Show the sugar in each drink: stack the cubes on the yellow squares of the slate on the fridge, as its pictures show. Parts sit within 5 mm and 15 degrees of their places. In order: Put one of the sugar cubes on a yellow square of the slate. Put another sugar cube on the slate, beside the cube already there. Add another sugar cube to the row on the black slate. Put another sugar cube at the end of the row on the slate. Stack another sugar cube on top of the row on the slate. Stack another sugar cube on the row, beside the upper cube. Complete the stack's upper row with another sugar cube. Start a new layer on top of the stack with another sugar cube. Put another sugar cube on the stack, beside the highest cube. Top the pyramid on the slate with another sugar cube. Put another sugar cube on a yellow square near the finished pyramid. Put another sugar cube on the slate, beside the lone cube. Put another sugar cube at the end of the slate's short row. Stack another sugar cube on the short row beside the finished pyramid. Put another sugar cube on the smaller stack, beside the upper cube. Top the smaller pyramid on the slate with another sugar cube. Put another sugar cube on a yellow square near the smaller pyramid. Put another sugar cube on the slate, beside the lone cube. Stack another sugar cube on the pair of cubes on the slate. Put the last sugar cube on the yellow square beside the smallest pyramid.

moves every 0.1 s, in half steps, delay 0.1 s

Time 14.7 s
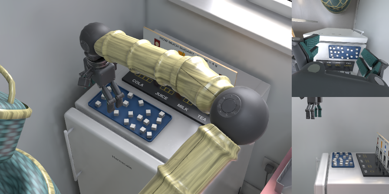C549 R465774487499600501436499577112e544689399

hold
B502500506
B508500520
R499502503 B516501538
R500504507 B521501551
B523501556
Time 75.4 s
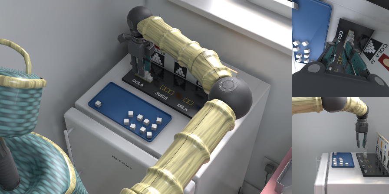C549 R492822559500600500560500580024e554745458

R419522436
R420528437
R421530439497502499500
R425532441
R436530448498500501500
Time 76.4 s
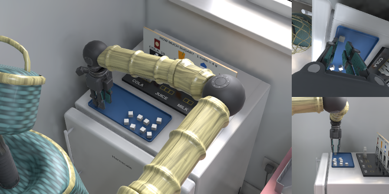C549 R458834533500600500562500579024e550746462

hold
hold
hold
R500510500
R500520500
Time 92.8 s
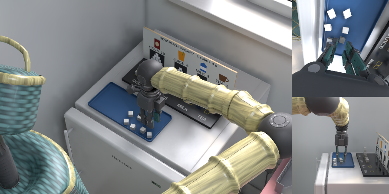C549 R502835512500600500564500577024e581745427

R497510499
R496520500500502500500
R498520501
R500514500
hold
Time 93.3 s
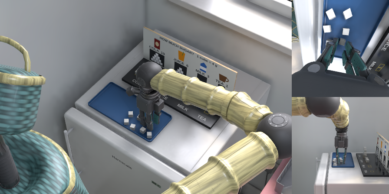C549 R501838512500600500565500576024e581746428

R500502500
R500500500500500500490
hold
hold
hold
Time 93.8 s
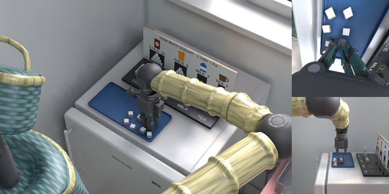C549 R501839512500600500565500576015e581747428

R498496501
R498482501
R502468503
R510466522
R520474546500498500500
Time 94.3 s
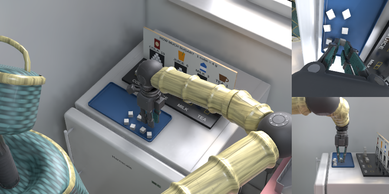C549 R502834513500600500565500576015e581745428

R532478572500496500500e483502525
R540478588500496500500
R541484595500496500500
R541488595502496499500
R540494588502496499500
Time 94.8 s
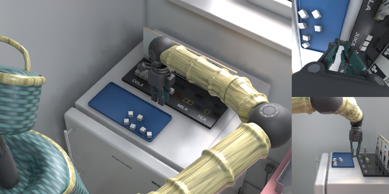C549 R512829535499600499562501578015e576744435

R535500577502496499500
R524504556
R515504535502498499500
R509504518
R503502508
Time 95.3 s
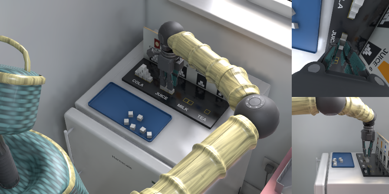C549 R519829550499600499560501580015e569746444

R499502503
R498500501502500499500
hold
hold
R500510500
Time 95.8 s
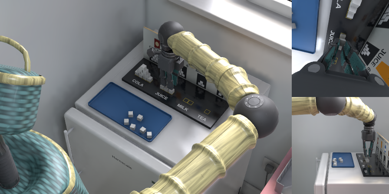C549 R519830551500600500560500580015e569746444

R500518500
R500516500
R500510500500500500508
hold
hold
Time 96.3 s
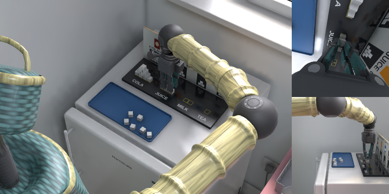C549 R519833551500600500560500580023e569748445

hold
R500498500
R500486500e502502499
R495476496
R484482479500498500500
R474490460500496500500
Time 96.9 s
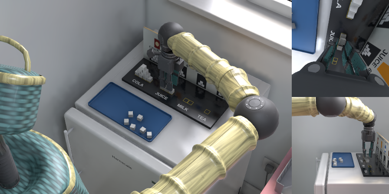C549 R519831551500600500560500580024e569748444

R461498439500494500500
R452502424500492500500
R445508417498490501500
R446512418498490501500
R449518424498490501500e516508480
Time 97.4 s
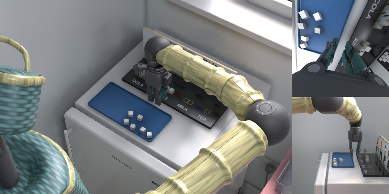C549 R506830532500600501554499584024e575744437

R457518433497492499500
R469516451497494499500
R479512471498496501500
R488508484
R496504493
